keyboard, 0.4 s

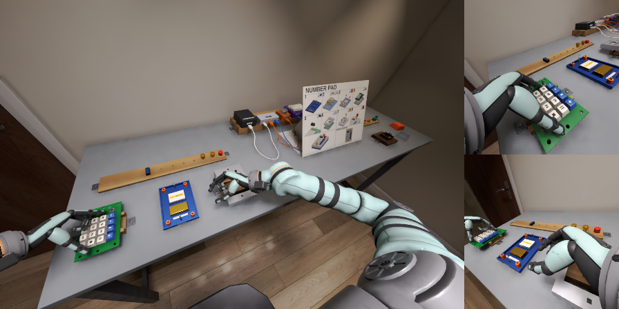R -18 417 244, -68 57 -45, -55 0 84, 18, tips 13 18 105, 13 61 106, 5 37 62. L -323 450 145, 58 81 11, 19 0 -98, 60, tips 13 11 103, 13 -87 104, 6 -37 62. Base. Camera 489, 6 71 71, 100 -8 0

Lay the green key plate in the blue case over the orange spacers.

L> d2 f3
